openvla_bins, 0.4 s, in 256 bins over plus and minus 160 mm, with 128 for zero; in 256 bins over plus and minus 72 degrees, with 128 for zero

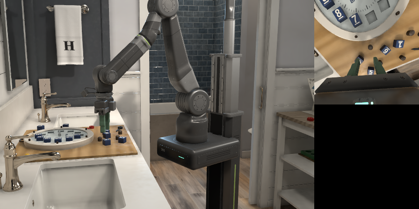R -217 98 1391, 0 98 18, 18 -17 97, 41. Base. Camera 1315, 0 -98 -17

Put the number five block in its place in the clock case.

176 140 130 128 148 132 95 128 128 128
